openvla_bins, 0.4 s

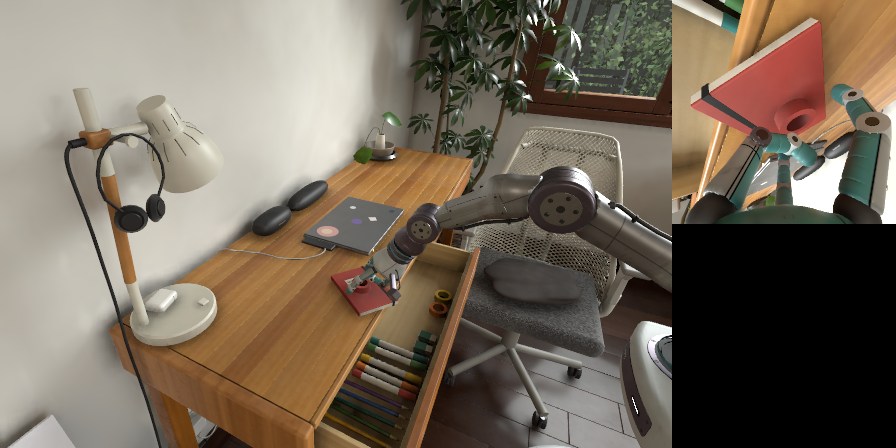R 78 146 856, -43 65 63, -76 -64 13, 77, tips 0 23 85, 49 28 123, -49 28 123. Camera 1319, 2 -87 -49

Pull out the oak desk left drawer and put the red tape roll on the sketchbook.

147 103 102 132 125 134 164 128 128 127 128 128 128 128 128 128
